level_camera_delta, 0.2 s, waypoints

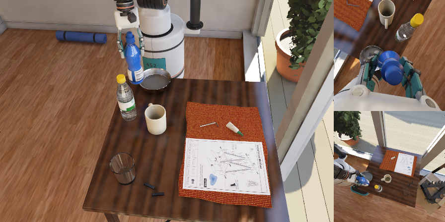R -169 628 885, 3 96 -29, -99 -1 -16, 63. Camera 853, -4 75 66, 100 5 0

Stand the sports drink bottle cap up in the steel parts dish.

R564504539500502498494
